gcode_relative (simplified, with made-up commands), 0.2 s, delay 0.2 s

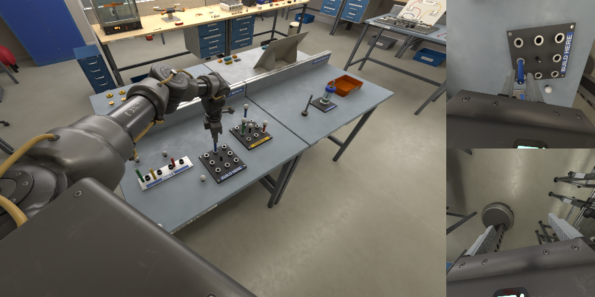R 391 -498 374, 0 0 -100, 0 -100 0, 110. L 639 408 129, 0 0 -100, -69 -72 0, 24. Base. Head 32 49. Camera 117 41 778, 56 35 -75, 52 -85 0

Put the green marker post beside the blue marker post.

T2 G91 G1 X-24.3 Y14.8 Z16.2 A0.2 B0.0 C0.5 S31.7
